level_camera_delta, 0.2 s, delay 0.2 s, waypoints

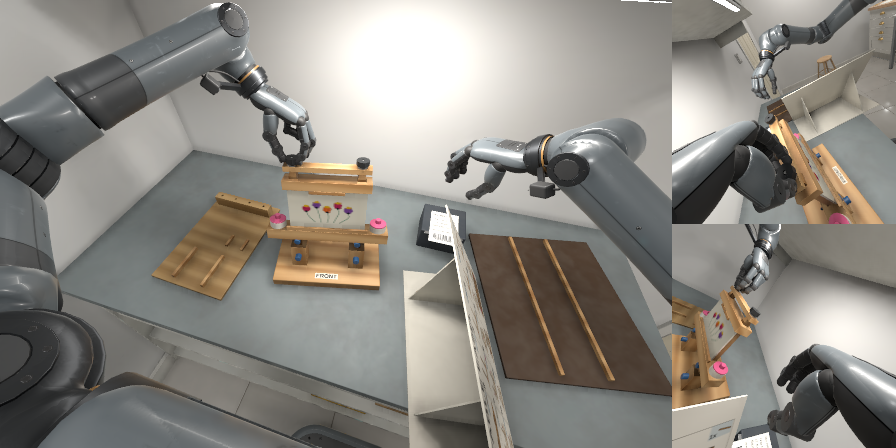R 259 386 444, -16 97 21, -57 -26 78, 34, tips 17 22 123, 26 72 125, 6 73 125, -15 72 121. L -95 356 497, 0 98 -18, -100 0 4, 18, tips 17 -31 123, 25 -66 125, 6 -64 124, -14 -42 56. Base. Head 17 49. Camera 683, 0 75 66, 100 0 0

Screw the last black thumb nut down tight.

R500500500500500500501t500499500i501501500m500500500r500500500 L500501501500497501501t500501500i500499500m500499500r500501501 B500500500
